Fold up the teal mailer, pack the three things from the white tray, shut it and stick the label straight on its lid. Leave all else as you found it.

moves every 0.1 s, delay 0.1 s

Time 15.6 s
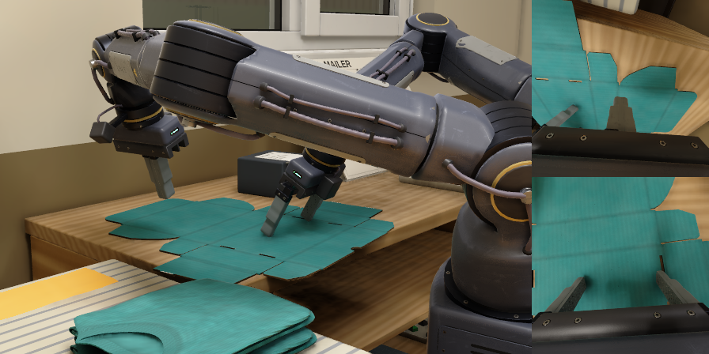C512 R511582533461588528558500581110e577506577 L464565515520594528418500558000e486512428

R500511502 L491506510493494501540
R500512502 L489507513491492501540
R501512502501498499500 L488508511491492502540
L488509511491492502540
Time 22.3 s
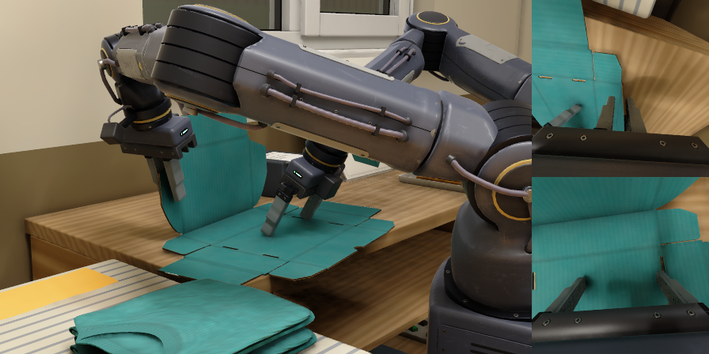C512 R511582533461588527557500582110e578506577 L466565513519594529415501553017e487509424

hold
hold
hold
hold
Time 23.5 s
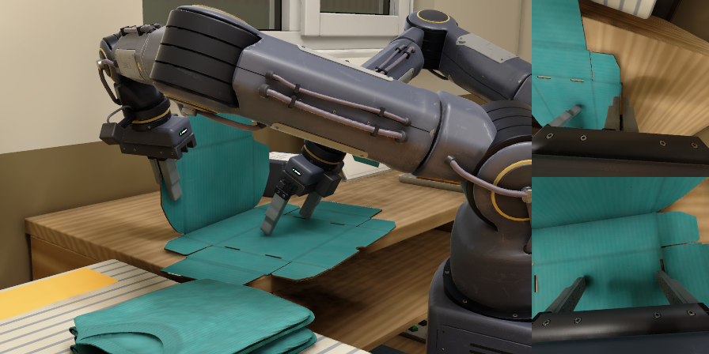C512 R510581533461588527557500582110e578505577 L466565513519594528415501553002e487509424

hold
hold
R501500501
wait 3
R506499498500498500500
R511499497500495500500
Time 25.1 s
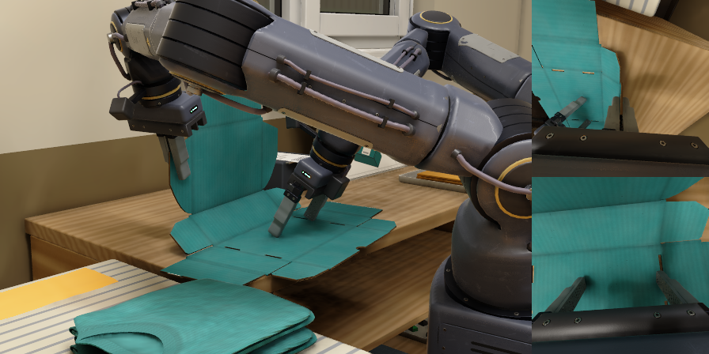C512 R513582533459588526553500585110e579505578 L471555510518594530415499553002e490503420

L526488484e511487480
L527494483500500500500e511489479
L527502483
L527508484
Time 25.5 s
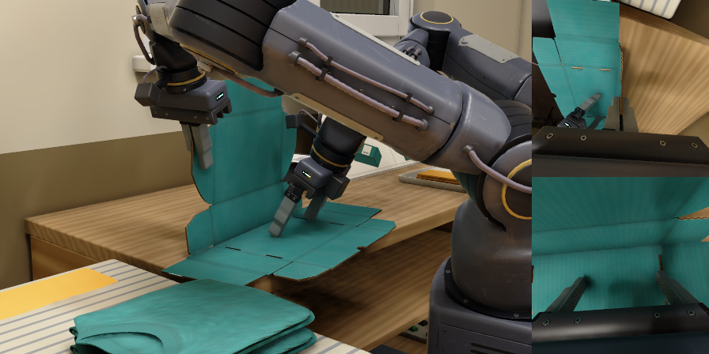C512 R513582532459588525552500585110e580506578 L480551504516594531415497553002e494498411

L523514486
L520517488
L514517492e498507494
L509515495e496508497
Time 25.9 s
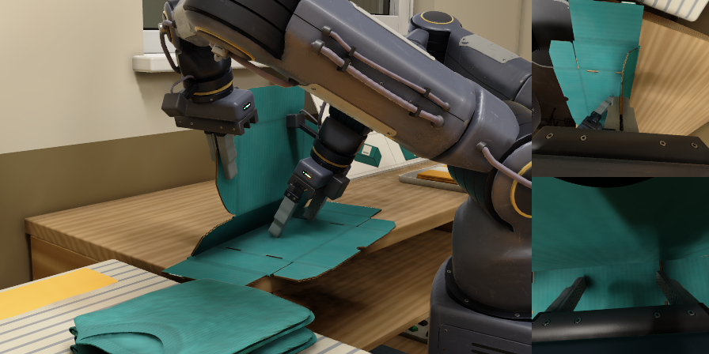C512 R513582532459588525552500585110e579506578 L489555498516594531415497553002e498495404

L505511497e497506500
Le498504502
hold
L501506499
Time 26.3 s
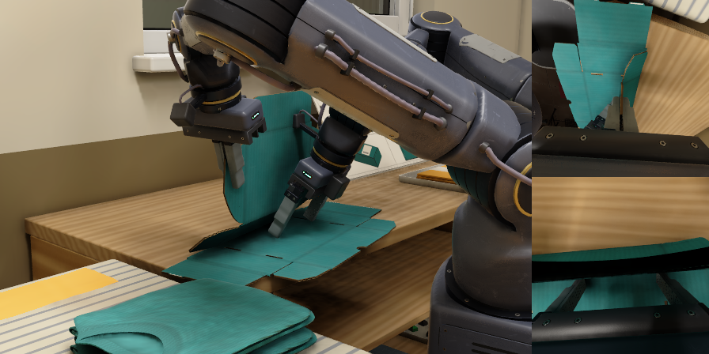C512 R513582532459588525552500585110e579506578 L491557497515594531415496553002e498496403

L497498502500500501500
L491489506502500505500
L484485510504500507500
L479488513503500507500
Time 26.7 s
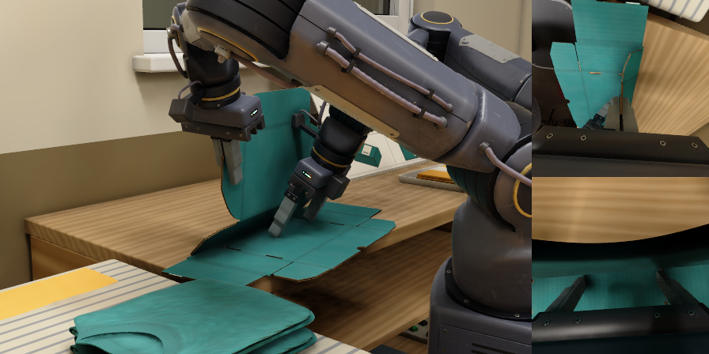C512 R513582532459588525552500585110e579506578 L489555498513594533415493553002e499495403

L476493515500501502500e488508517
L475498516496500495500
L476501515491500486500
L478502514487499480500
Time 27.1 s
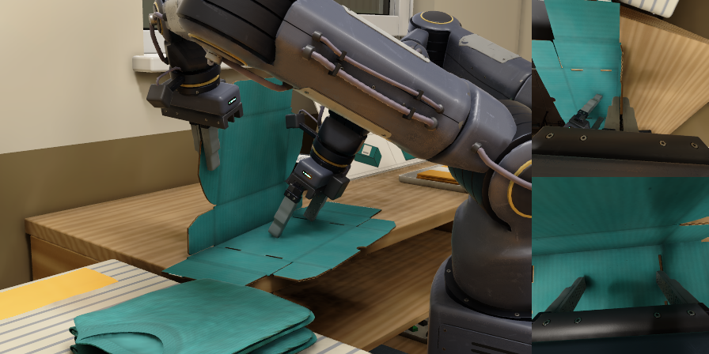C512 R513582532459588525552500585110e579505578 L480551504512594533416491553002e495497409

L480503512486500478500
L485505510487500480540e486527556
L493504506493500489540
L499502502497500497540
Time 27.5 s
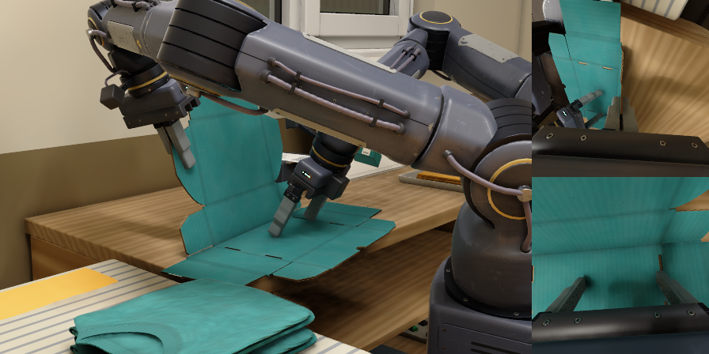C512 R513582532459588525553500585110e579505578 L472553509539590516418526552002e487507432

L502501500499500501540
L501500500500500501540
L500500500500500500540
L500499500500500500540
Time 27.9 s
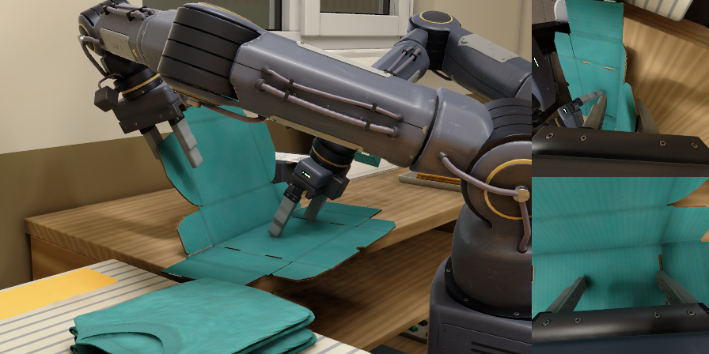C512 R513582532459588525553500585110e579505578 L472553509542590513419530551048e487508435

L500499500500500500540
L500499500500499500533
L501500500
hold
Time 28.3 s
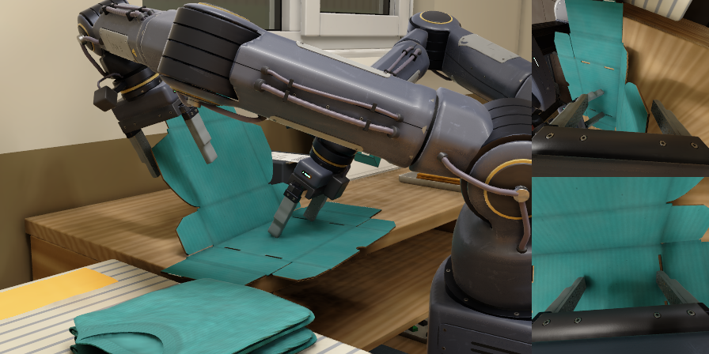C512 R513582532459588525553500585110e579505578 L471553509542590514419530551105e487508435

hold
L495499492502500504500
L480497475507500511500
L480498461510500516500
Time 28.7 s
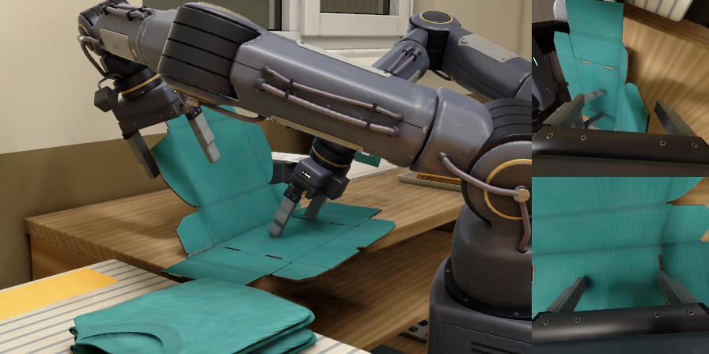C512 R513582532459588525553500585110e579505578 L471553509541590514419529550110e487508433

L506504461509500514500e515485435
L532516470506501511500e518489440
L539532481505501508500e516496453
L530537489504500506500e511501469
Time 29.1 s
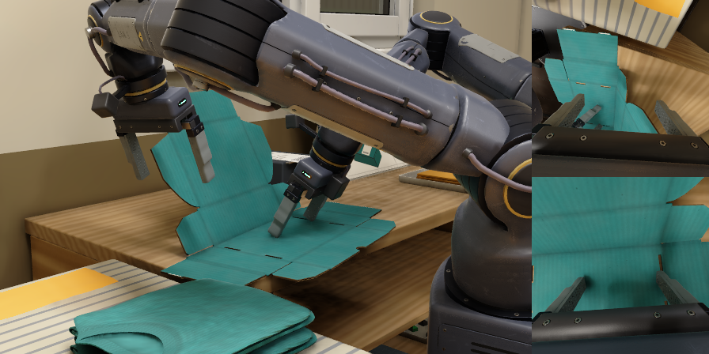C512 R513582532459588525553500585110e579505578 L471556494523594526415506553110e493501409

L516523496503500503500
L505506499
hold
L501500500
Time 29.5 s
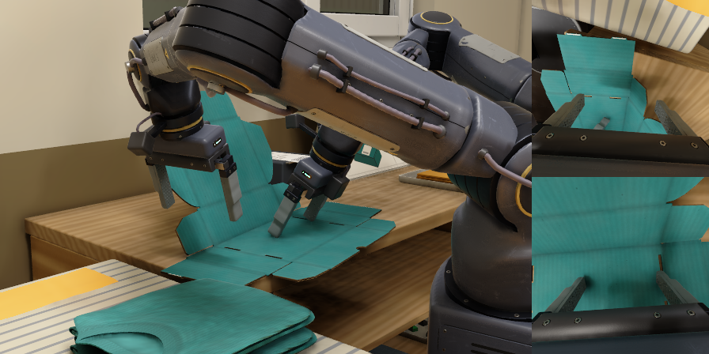C512 R513582532459588525553500585110e579506578 L479565491517594530415499553110e495502401

L499500501
L495500503499500499500
L495508504499499499500
L502529506
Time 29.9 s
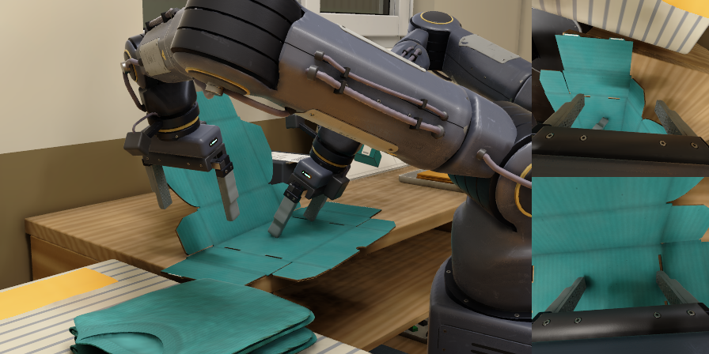C512 R513582532459588525553500585110e579506578 L478566492518594529415500553110e495502402

L511540502499501501500e493515501
L520528494498505503500e499507494
L524510485498511506500e506496489
L522502479497521509500e509491487
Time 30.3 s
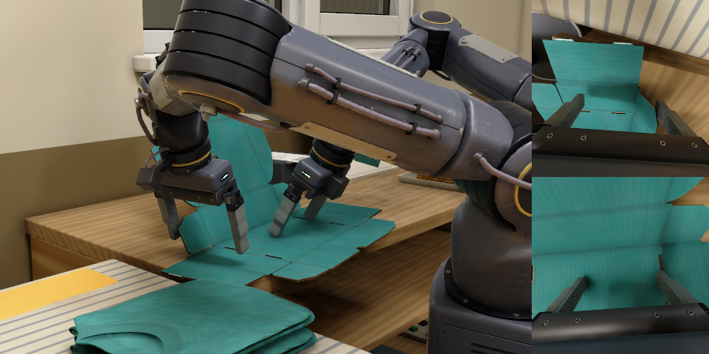C512 R513582532459588525553500585110e579505578 L483578491517595527417499556110e493506402

L519503479496530512500e507492491
L515503486496535515500e504493499
L512502495495538516500e500493508
L507500505493540516500e494495520
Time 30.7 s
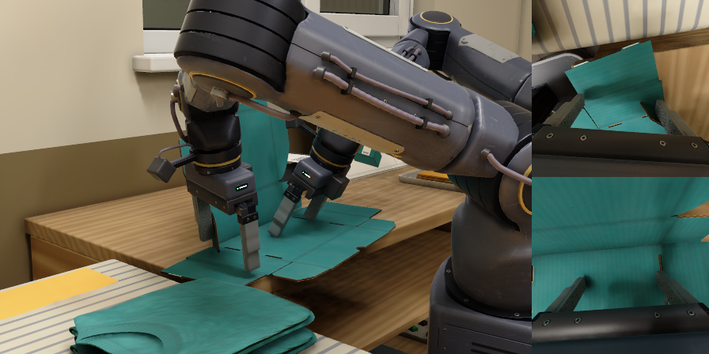C512 R513582532459588525553500585110e579506578 L490579484508598517450489586110e496503399

L500499513491541516500e490498529
L493499518493540515500e489502529
L488500521495539513500e490506525
L485502524497537511500e490509522
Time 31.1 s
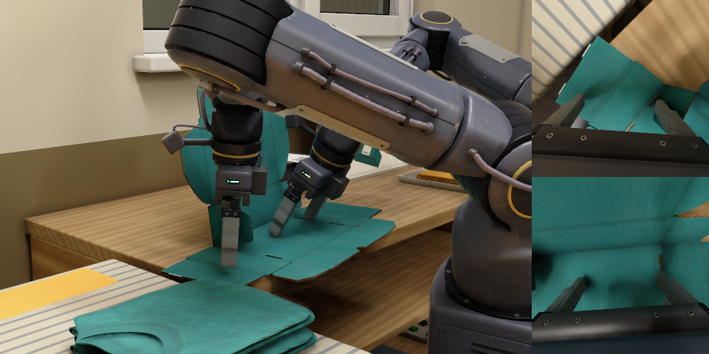C512 R513582532459588525553500585110e579506578 L489579489492599507506494600110e493502408

L484504526498533509500e491510520
L484504526499526507500e492510519
L486503522500518506500e494509515
L492501513500510503500e496506508
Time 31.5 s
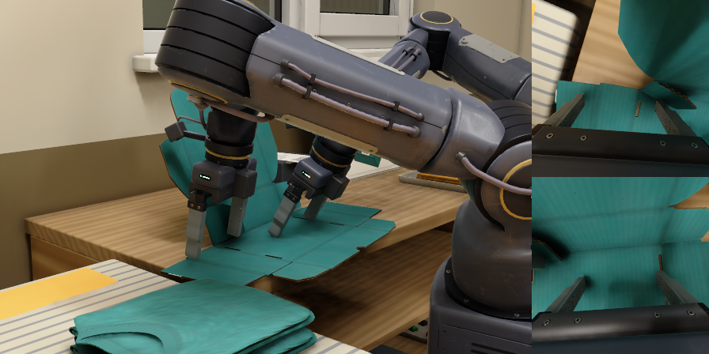C512 R513582532459588525553500585110e579506578 L482580499484598509548500588109e489506417

hold
hold
L503496493500499499500
L508485475498500496500
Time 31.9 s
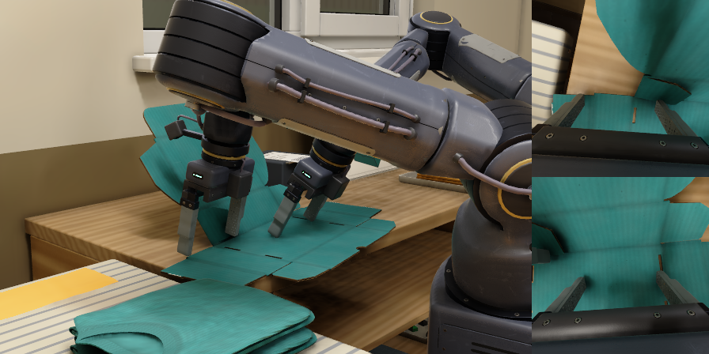C512 R513582532459588525553500585110e579505578 L481580501483598510553500585110e488507419

L509475460496503494500
L504471458495510495500e517483465
L506474465495520499465e516488469
L524482472497534505500e518489469
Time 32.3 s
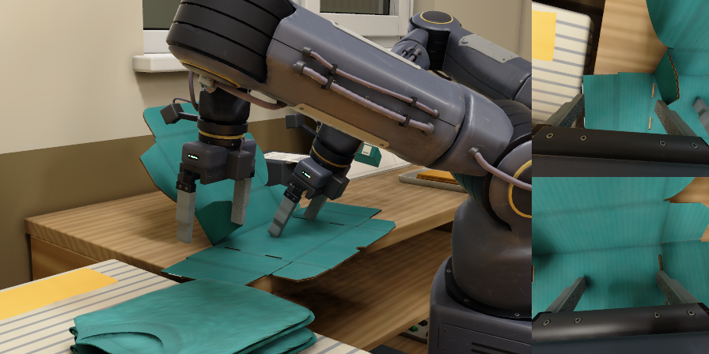C512 R513582532459588525553500585110e579506578 L483571487490599507561501580110e493501408

L543492481498544511500e518489473
L552499489497548514500e513491484
L554504498496549515500e505493499
L554509505494549516500e496494516
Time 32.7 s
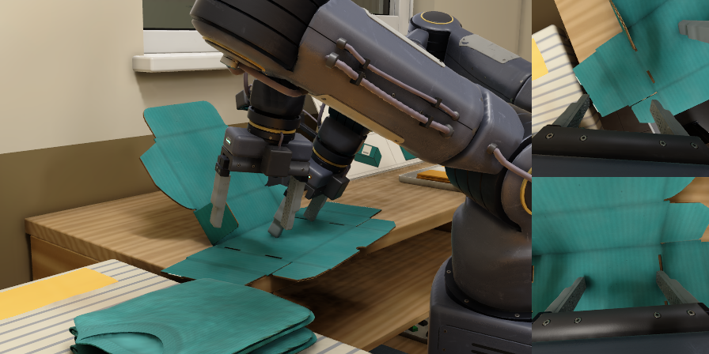C512 R513582532459588525553500585110e579506578 L500568480479597512594516529087e500497397

L550515512493547517500e487497537
L544523518491546518500e478502559
L534523519491539516500e479506565
L519514512495522509500
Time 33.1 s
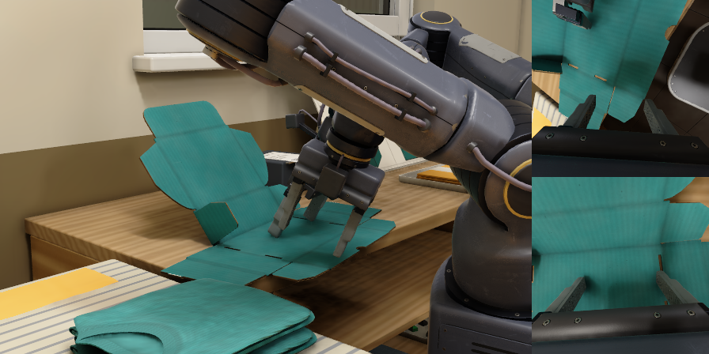C512 R513582532459588525553500585110e579506578 L519575485466592520584539462075e495495411

hold
hold
hold
hold
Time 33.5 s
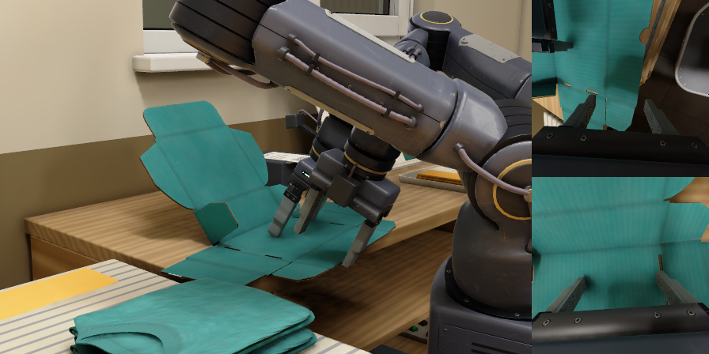C512 R513582532459588525553500585110e579506578 L522577486464591522577542452075e492497421

hold
L500500501
L499500501
hold
L500500500
hold
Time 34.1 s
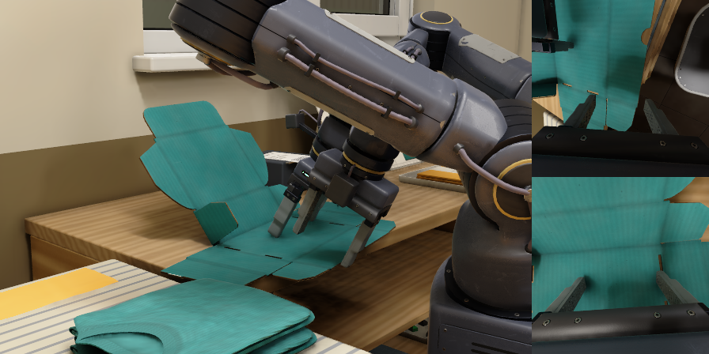C512 R513582532459588525553500585110e579506578 L522577487464591522577542452075e492497421

L500501500
R500510502 L496512503
R500510502499500499500 L490525506
L488523508
L489509507499500499500
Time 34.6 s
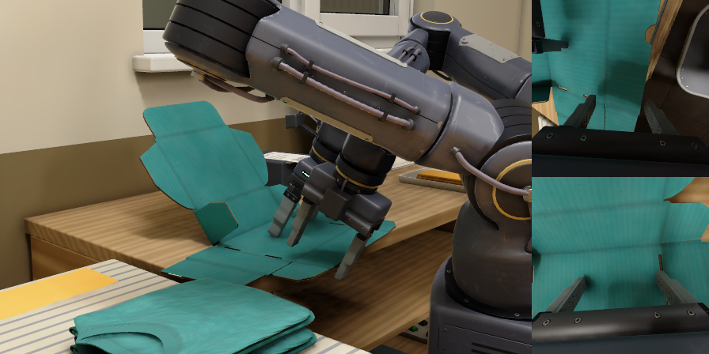C512 R513582532459588525553500585110e579506578 L519584488464591522577542452075e490501423

L492498504498500498500
L496493502498500496500
R500511502 L497489502498500495500
L498486503497500495500
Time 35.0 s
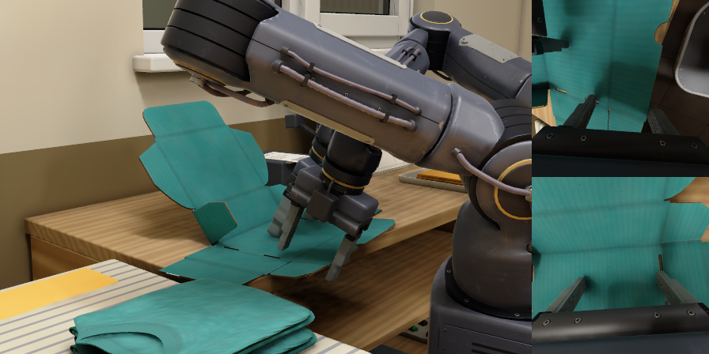C512 R513582532459588525553500585110e579506578 L517584490468593519579537451075e490502422

L497485504497500494500e504495491
L496484505497500494500e503497491
L493484505496500493500
L492485506496500493500
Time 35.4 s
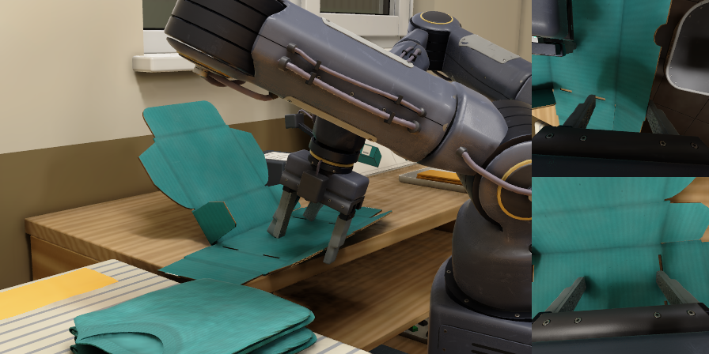C512 R513582533459588526553500585110e579506578 L515578491476596514581528449075e492500418

L490486507496500493500
L490488507497500494500
L488489508496499494500
L487491509496499493500
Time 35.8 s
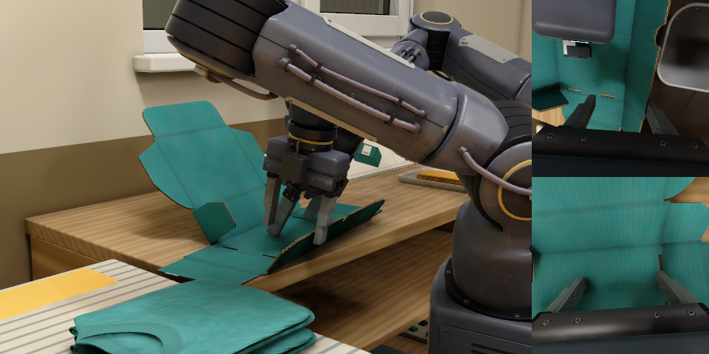C512 R513582533459588526553500585110e579506578 L511573493486599509584517448075e492499417

L486493510496500493500
L486495510496500493500
L486497509496500494500e493511509
L487500509497500494500
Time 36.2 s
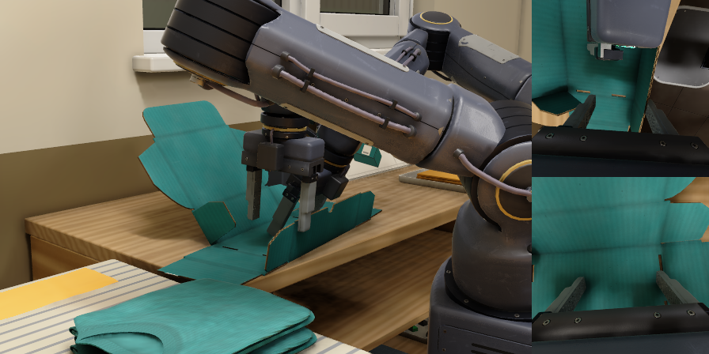C512 R513582533459588526553500585110e579506578 L506571497496600502585505447075e490502420

L488502508498500496500
L488504508
L488506508
L488508507
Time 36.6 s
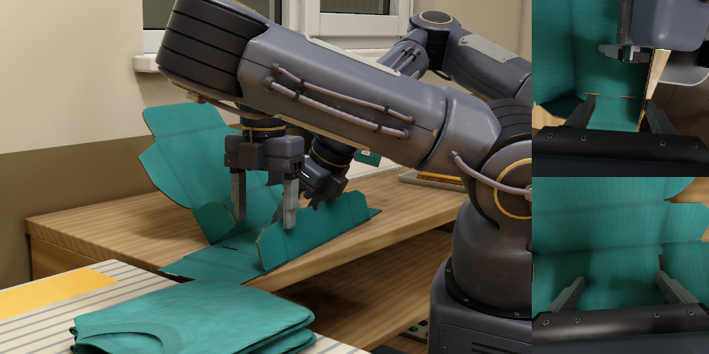C512 R513582533459588526553500585110e579506578 L501572500501600499585499447075e488506423

L489509507
L491510506
L493510505
L495510504
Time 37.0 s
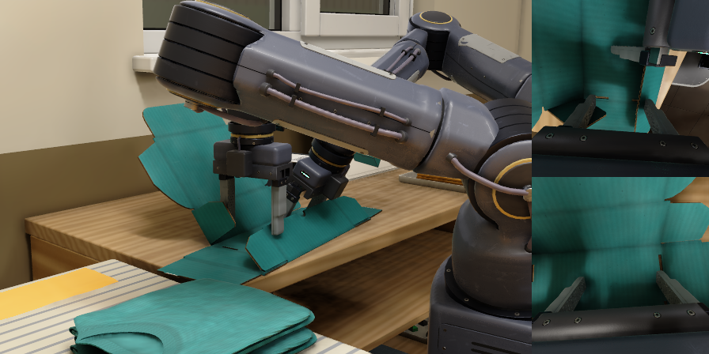C512 R513582533459588526553500585110e579506578 L497576502501600499585498447075e487508426

L496509503
hold
hold
L498505501
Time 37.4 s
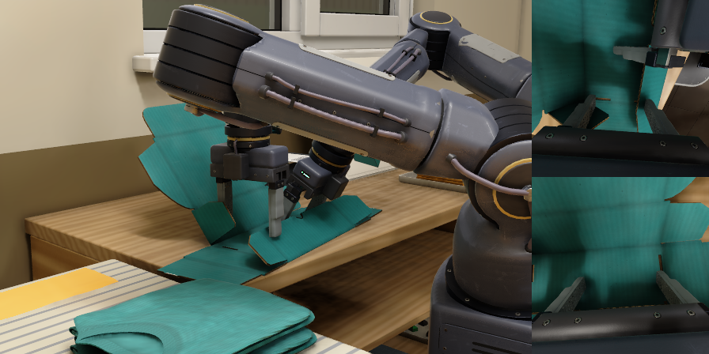C512 R513582533459588526553500585110e579506578 L496577503502600498585497447075e487509427

L504496498e501498495
L511484493502499503485e505490490
L521472487502499504500e509480484
L528465483503498506500
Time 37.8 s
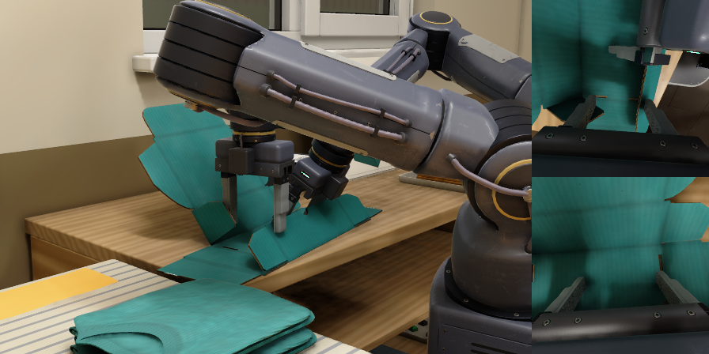C512 R513582533459588526553500585110e579506578 L499573501501600499585499447075e487508425

L527472476505483506500
L520486469506462503500e523469464
L514496463507449501500e528470458
L509500463508446500500e533471458
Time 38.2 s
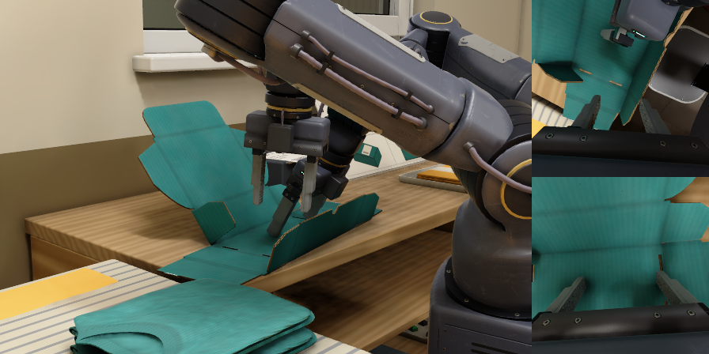C512 R513582533459588526553500585110e579506578 L508564490493600505598508481060e495495413

L505502463509446499500e539471458
L502503462509446499500e545472460
L499505462510447498500e549474464
L496506464511449497500e551478469
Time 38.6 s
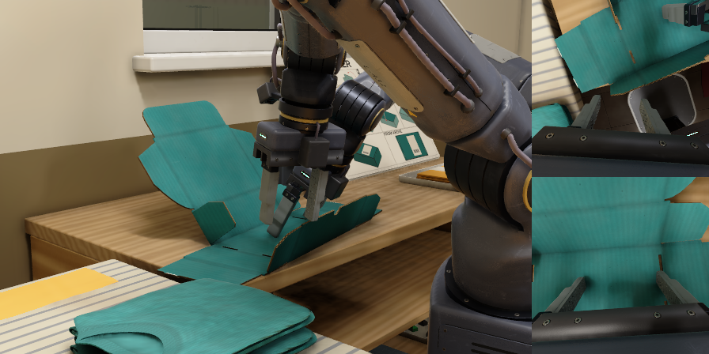C512 R513582533459588526553500585110e579506578 L510565474487599511583505556060e511483396

L497505476508464498500e535485481
L499503490503484499500
hold
hold
